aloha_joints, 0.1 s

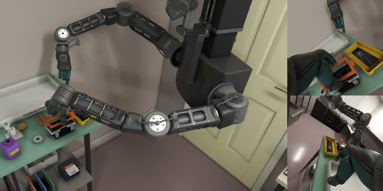R joints -56 128 44 76 152 -64 -87, 593 -332 94, 12 -1 -99, 8 100 0, 39, tips 15 10 124, 15 84 126, 6 44 74, -10 40 66. L joints 81 -2 -60 42 81 -71 -35, 669 -85 73, 0 0 -100, -31 95 0, 54, tips 15 -11 124, 24 -79 126, 6 -79 125, -10 -43 56. Torso joints 514. Base. Camera 743 818 907, -36 -70 -62, -91 39 9
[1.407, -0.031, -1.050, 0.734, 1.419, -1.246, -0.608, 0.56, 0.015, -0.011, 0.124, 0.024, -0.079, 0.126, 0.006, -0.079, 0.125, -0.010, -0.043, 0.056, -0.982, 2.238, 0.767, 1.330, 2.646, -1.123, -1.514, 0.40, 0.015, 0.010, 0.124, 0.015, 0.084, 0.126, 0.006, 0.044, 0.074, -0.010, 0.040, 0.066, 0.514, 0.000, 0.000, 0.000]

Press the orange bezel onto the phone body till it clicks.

[1.388, -0.026, -1.051, 0.737, 1.413, -1.237, -0.605, 0.41, 0.017, -0.040, 0.119, 0.023, -0.067, 0.124, 0.006, -0.066, 0.122, -0.010, -0.043, 0.056, -0.982, 2.238, 0.767, 1.330, 2.646, -1.123, -1.514, 0.40, 0.015, 0.010, 0.124, 0.015, 0.084, 0.126, 0.006, 0.044, 0.074, -0.010, 0.041, 0.066, 0.514, 0.000, 0.000, 0.000]
